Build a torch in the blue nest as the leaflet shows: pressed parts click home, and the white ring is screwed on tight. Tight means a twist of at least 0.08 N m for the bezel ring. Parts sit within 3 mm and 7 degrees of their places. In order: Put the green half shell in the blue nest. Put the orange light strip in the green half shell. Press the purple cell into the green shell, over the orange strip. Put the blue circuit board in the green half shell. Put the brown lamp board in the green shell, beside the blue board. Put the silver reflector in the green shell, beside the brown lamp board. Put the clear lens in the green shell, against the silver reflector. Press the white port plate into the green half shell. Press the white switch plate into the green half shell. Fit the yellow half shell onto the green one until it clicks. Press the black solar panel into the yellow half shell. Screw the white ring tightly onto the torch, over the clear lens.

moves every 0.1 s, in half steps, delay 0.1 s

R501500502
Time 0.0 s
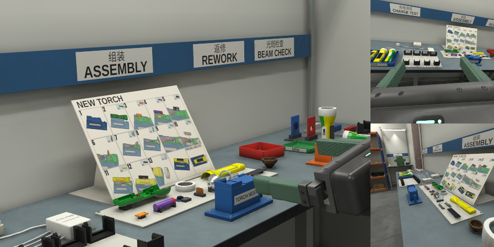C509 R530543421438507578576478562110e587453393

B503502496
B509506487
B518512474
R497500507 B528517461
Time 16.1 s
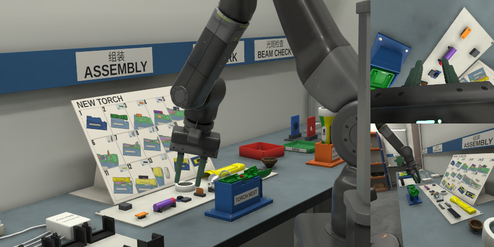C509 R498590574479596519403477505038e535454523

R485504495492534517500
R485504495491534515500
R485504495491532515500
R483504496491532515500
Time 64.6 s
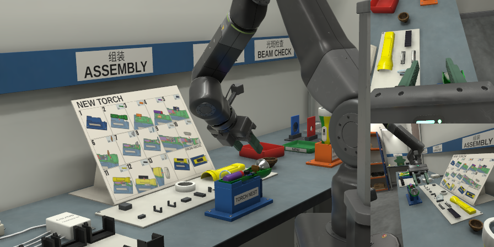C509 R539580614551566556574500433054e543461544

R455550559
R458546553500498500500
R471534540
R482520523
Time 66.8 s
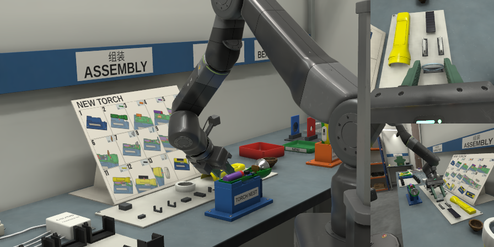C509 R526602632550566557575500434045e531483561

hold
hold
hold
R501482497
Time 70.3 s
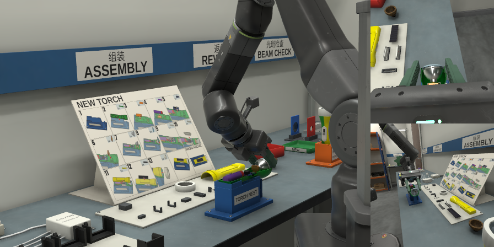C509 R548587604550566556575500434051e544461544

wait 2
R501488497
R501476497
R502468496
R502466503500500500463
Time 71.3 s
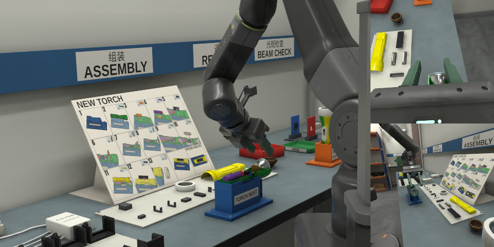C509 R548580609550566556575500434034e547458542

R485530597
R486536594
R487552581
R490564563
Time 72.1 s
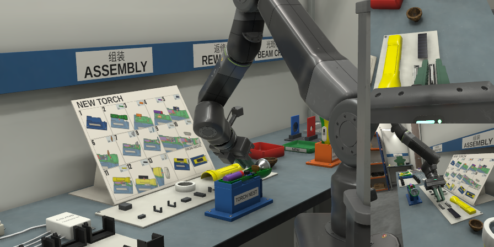C509 R542599641549566556575500434014e542480565

hold
hold
R503508501
R507518503501500502500
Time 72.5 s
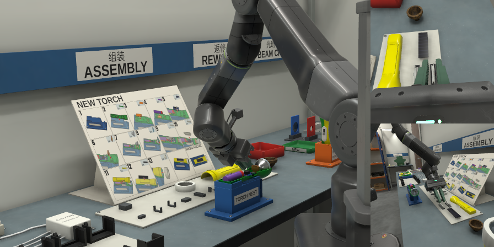C509 R542599641549566556575500434014e542481565

R506522501
R502516499
R501508497
R501504497
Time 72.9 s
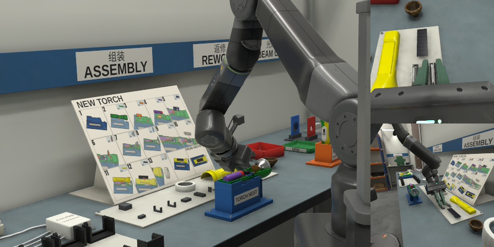C509 R543604642549566557575501434014e541484567

hold
R502498499
R502498499500500500486
hold
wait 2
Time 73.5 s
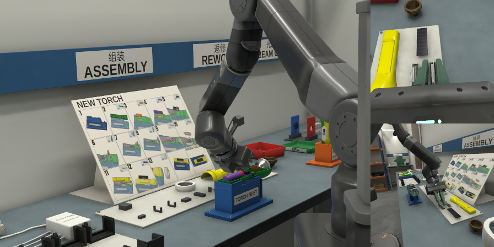C509 R543604642549566557575501434014e541484568

hold
hold
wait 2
R502482499
R501466494
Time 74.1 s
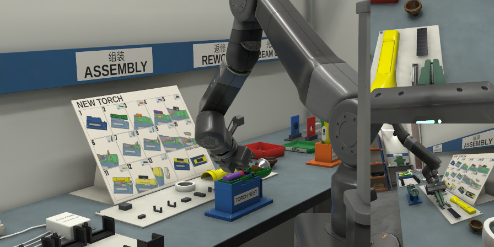C509 R543604642549566557575501434004e541484568

R502458480
R501456464
R499444446503502501500
R499436432
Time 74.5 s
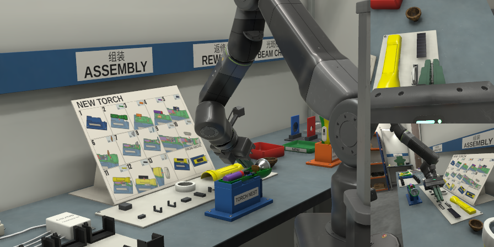C509 R543596638549566557575501434004e543477563

R502436421
R500442415498500501500
R499448413
R500452410
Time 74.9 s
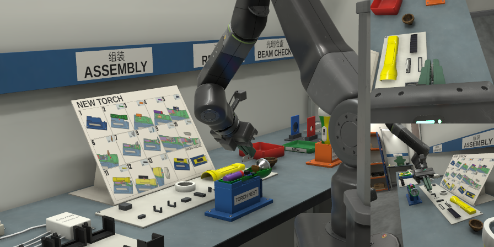C509 R542583622548566557575502434004e545464549

R501464407
R499478406501500502500
R500502410
R501524419
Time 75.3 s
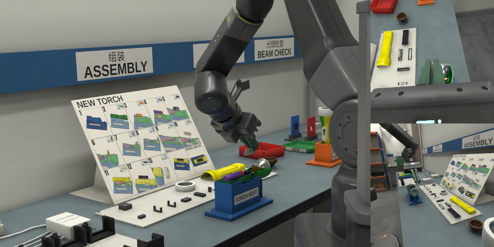C509 R542576602548566557575503434004e546454535

R499530442500502500500
R499524465
R502518485
R501512494
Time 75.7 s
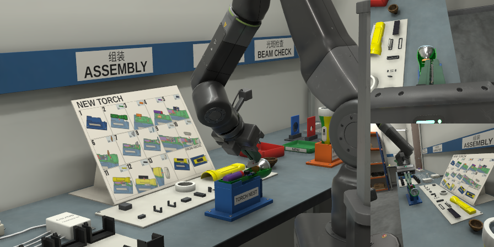C509 R541581589548566558575503434004e542455532

R502504499
hold
hold
R502506499
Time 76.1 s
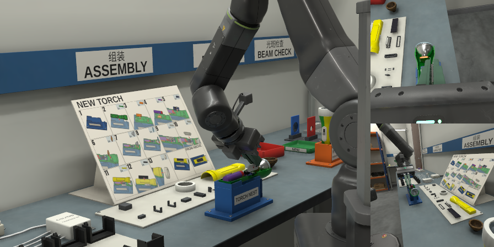C509 R541582589548566557575503434004e541456533

R502512499
R502512499
R502508499
R502504499
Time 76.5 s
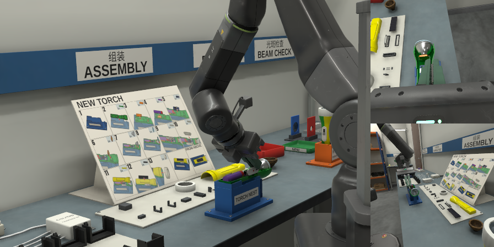C509 R541585589548566557575503434004e540457534

hold
hold
R502504499
R502508499
R503510501
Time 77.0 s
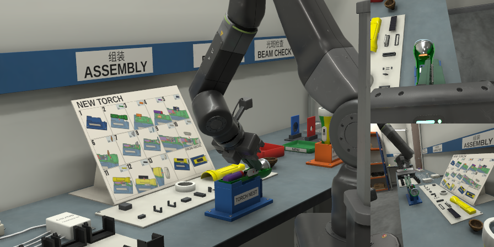C509 R541586589548566557575503434004e539458535

R501512502
R500514500
R499518503499500503500
hold
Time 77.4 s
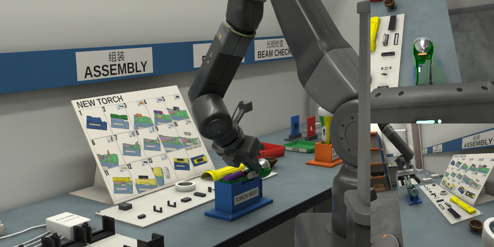C509 R541587589548566558575503433004e537459536

hold
R498512501
R500506500
R502502499
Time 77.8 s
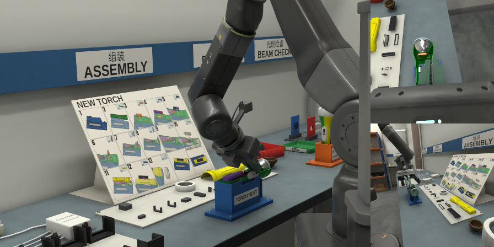C509 R541587589548566558574504433004e537459536

R503498498497500499500
R502494499
R502494499
R503494498
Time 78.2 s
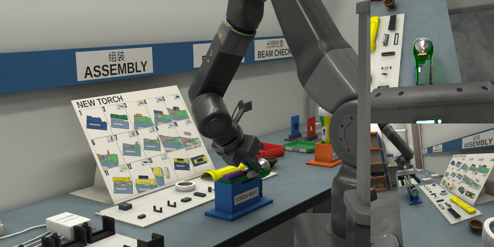C509 R541586589548566557575503433004e538459536

hold
hold
hold
R502502499
hold
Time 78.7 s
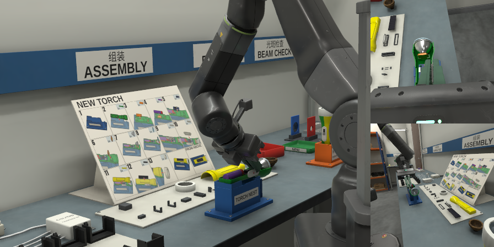C509 R542586589548566557575503433004e539458536

R501502497
R501502497500500500510
R502502499500500500508
hold
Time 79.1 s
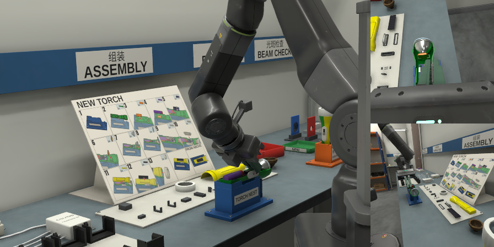C509 R541587589549566557575503433004e538459536

hold
hold
hold
hold
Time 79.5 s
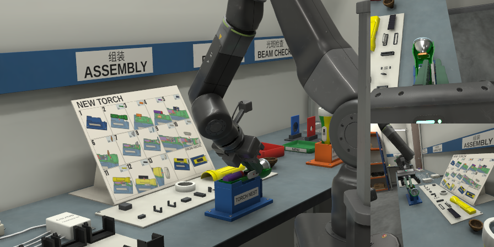C509 R541587589549566557575503433012e538459536

hold
R502484499
R501470502
R501468521500500500503
R497474547
